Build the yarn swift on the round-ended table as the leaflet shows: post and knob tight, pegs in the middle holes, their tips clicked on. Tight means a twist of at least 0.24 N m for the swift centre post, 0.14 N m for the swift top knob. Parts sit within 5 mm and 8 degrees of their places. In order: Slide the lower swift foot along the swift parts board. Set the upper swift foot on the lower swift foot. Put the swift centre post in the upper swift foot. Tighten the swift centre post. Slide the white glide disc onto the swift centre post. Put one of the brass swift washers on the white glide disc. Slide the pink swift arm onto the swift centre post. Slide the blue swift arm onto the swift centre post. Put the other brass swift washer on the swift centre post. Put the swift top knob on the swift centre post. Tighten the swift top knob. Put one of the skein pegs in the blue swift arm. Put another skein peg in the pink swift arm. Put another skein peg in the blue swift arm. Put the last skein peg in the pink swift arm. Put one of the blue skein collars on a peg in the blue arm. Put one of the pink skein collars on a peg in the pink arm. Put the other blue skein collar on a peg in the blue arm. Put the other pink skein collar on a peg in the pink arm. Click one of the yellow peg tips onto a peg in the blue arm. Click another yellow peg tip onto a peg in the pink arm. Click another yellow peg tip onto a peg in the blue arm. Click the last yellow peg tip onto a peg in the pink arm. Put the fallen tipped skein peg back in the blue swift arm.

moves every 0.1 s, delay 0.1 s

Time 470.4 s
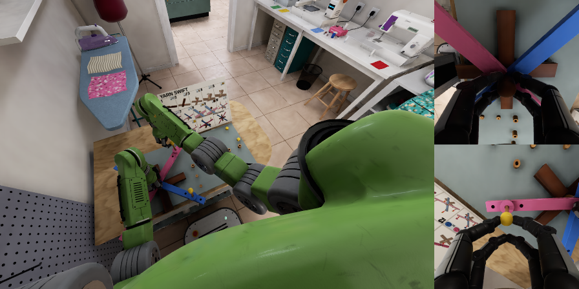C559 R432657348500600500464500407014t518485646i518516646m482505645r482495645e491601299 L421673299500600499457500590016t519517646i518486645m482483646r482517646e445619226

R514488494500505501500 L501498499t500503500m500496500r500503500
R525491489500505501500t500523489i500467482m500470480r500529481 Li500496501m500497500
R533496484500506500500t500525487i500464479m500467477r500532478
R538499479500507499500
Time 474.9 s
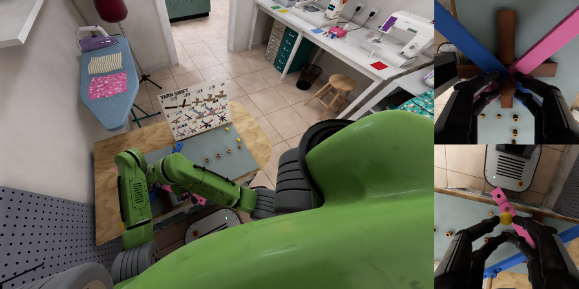C559 R466656285500600500422500437020t518482647i518518647m482507646r482492646e536615262 L421674299500600500457500590024t519520646i518480646m482480646r482520646e445619226

Rt500494500i500506500m500509500r500490500
Rt500494500i500506500m500515501r500486501
Rt500496500i500504500r500487501
Rt500499500i500501500m500508500
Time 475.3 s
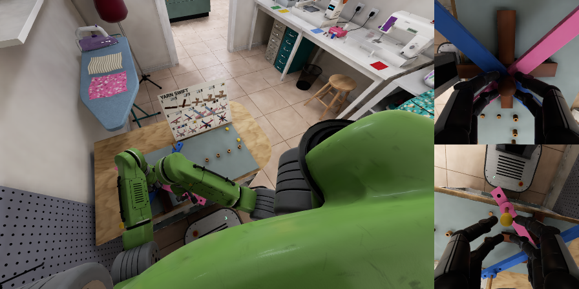C559 R466656285500600500422500437031t518476647i518523647m482518647r482482646e536615262 L421674299500600500457500590024t519520646i518480646m482480646r482520646e445619226

R501496499t500501500
R501484500
R503477506500497500500m500501500
R510482522500491500500e498492501
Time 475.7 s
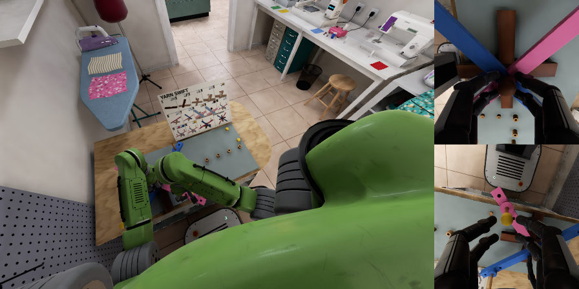C559 R466651285500600500423500437031t518476647i518524647m482523646r482477647e535612263 L421674299500600500457500590024t519520646i518480646m482480646r482520646e445619226

R517493538500486500500
R519502548501484500500e497501503
R521507551501483500500e495502505
R521509552501482500500e493502508
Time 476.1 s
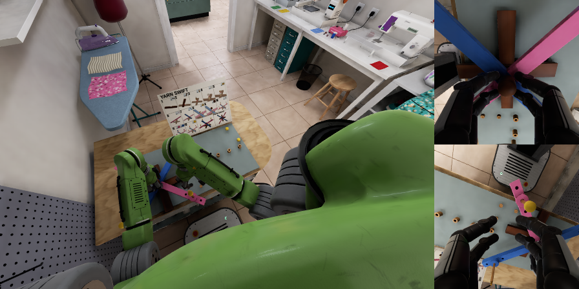C559 R472648302499600500437500423031t518477647i518524647m482523646r482477647e534611264 L421673299500600500457500590024t519520646i518480646m482480646r482520646e445619226

R522509552501482499500e492500511
R521508551501483499500
R521509551501483500500
R521509552502482500500
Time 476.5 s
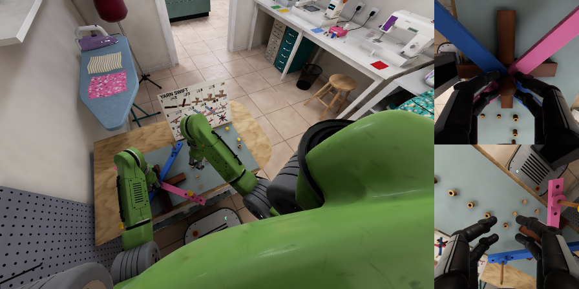C559 R481652323500600499458499409031t518477647i518524647m482523646r482477647e530610270 L421673299500600500457500590024t519520646i518480646m482480646r482520646e445619226

R521508552502482500500
R521508552502482500500
R522508552501482500500
R521508551501483500500
